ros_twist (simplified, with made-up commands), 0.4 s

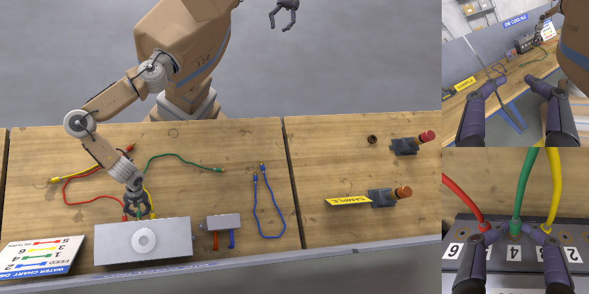R 229 -672 66, 30 -36 -88, 76 65 0, 15, tips 0 -16 146, 0 15 146. L 261 252 358, 23 -94 -25, -96 -17 -24, 30, tips 0 24 146, 0 -23 147. Base. Camera 430 -712 1426, -6 33 -94, 82 55 14

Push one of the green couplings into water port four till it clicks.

right_twist: {linear: {x: 0.020, y: -0.025, z: 0.002}, angular: {x: 0.01, y: 0.01, z: 0.00}}
right_gripper: {position: 0.000}
right_thumb: {thumb_x: 0.000, thumb_y: 0.007, thumb_z: -0.004}
right_index: {index_x: 0.000, index_y: -0.009, index_z: -0.006}
left_twist: {linear: {x: -0.001, y: 0.002, z: 0.000}, angular: {x: 0.00, y: 0.00, z: 0.00}}
left_gripper: {position: 0.031}
left_thumb: {thumb_x: 0.000, thumb_y: 0.000, thumb_z: 0.000}
left_index: {index_x: 0.000, index_y: 0.000, index_z: 0.000}
cmd_vel: {linear: {x: 0.000, y: 0.000}, angular: {z: 0.000}}
